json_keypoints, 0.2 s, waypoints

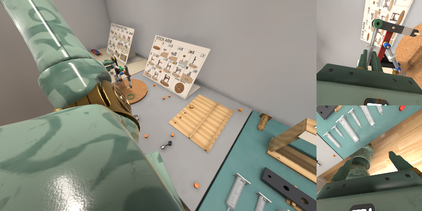R 346 -222 254, 0 0 -100, 0 -100 0, 110. L 156 666 208, 92 39 -4, -4 0 -100, 13. Base. Head 66 46. Camera 161 74 457, 28 64 -72, 91 -41 0
{"right": {"points": [346.5, -222.2, 373.8, 346.0, -157.2, 253.8, 346.1, -287.2, 253.8]}, "left": {"points": [45.6, 619.9, 213.2, 155.5, 666.2, 191.8, 157.0, 666.1, 225.1]}, "base": [0.0, 0.0, 0.000], "head": [1.151, 0.800]}

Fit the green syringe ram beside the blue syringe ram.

{"right": {"points": [346.8, -222.4, 373.6, 346.2, -157.4, 253.6, 346.3, -287.4, 253.6]}, "left": {"points": [46.9, 621.6, 212.8, 157.4, 666.9, 197.8, 158.3, 666.9, 218.3]}, "base": [-0.1, 0.2, 0.000]}
